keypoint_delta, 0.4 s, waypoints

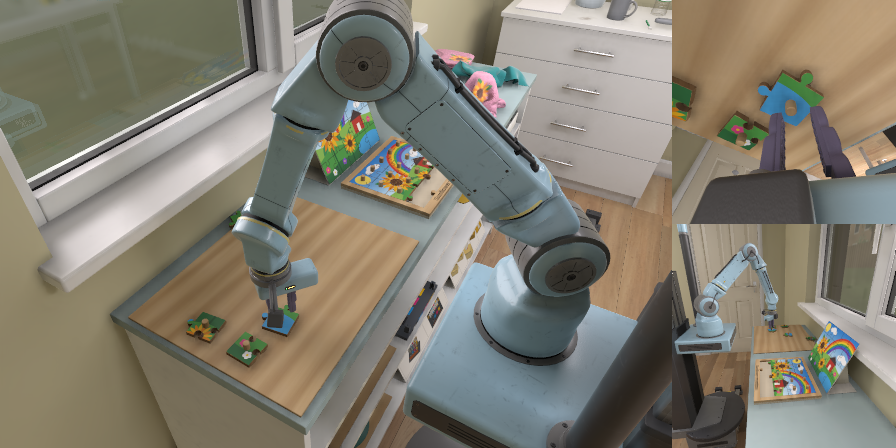R -107 656 559, 0 100 0, 92 0 38, 25. Base. Camera 1504, 0 63 77, 100 0 0

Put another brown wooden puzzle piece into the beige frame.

R500516500 B500500500
